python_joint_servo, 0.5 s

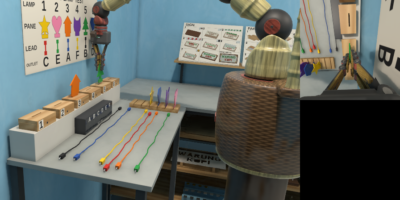R joints 13 53 12 53 0 61 76, 803 -171 224, 0 0 -100, 100 2 0, 3. Torso joints 342. Base. Camera 206 1171 471, 23 -94 -27, -97 -25 6
arm.servo_j([0.220, 0.922, 0.210, 0.929, 0.002, 1.069, 1.329])
arm.gripper.move(0.003)
torso.move(0.342)
base.move(0.000, 0.000, 0.000)

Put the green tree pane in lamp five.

arm.servo_j([0.221, 0.934, 0.216, 0.927, 0.002, 1.054, 1.328])
arm.gripper.move(0.000)
